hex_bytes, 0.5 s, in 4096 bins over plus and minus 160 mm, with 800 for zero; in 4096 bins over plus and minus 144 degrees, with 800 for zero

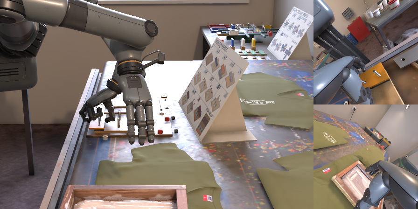R -39 466 1206, -1 100 1, 21 1 -98, 96, tips 17 -13 122, 29 106 123, 6 107 125, -18 107 121. L -206 635 1703, -1 100 -2, 98 1 19, 28, tips 17 -16 108, 27 -77 109, 6 -45 64, -14 -43 56. Base. Camera 657, 0 32 95, 100 0 0

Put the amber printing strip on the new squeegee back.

8008008008008008000008008008008008008008008008008008008007FD80A808800800800A557F484D81C8027B582D800800800800800800800800800
